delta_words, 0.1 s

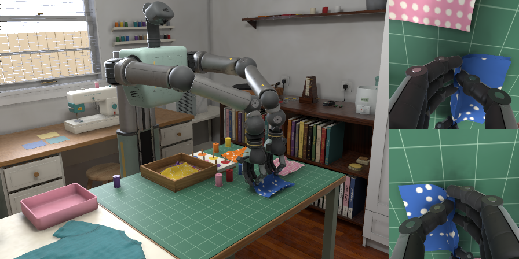R 219 584 1295, 1 100 2, -70 0 72, 0, tips 0 -9 145, 23 0 144, 0 8 149, -23 2 145. L 314 585 1390, -2 100 -3, 70 -1 -71, 0, tips 0 11 145, 23 1 144, 0 -6 148, -23 -1 145. Base. Camera 624, -1 27 96, 100 4 0

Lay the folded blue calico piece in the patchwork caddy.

R right 4 up 6 near 3 tipaway 1 open 1t500509496i500500500m500490496r500498499 L right 3 up 7 near 4 tipaway 0t500492497i500501500m500509497r500501499 B500500500
